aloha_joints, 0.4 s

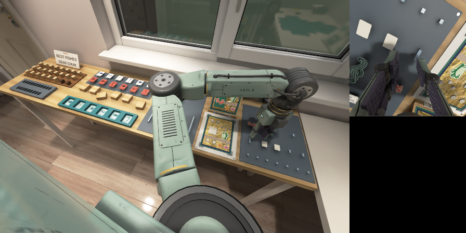R joints -42 91 82 114 -94 -96 73, 662 -113 56, 1 -1 -100, -58 82 -1, 29. Torso joints 579. Base. Camera 224 35 549, 56 30 -77, 46 -89 0
[-0.741, 1.590, 1.428, 1.987, -1.642, -1.682, 1.274, 0.24, 0.579, 0.000, 0.000, 0.000]

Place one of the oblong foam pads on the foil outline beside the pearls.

[-0.638, 1.583, 1.446, 1.962, -1.629, -1.678, 1.618, 0.24, 0.578, 0.000, 0.000, 0.000]
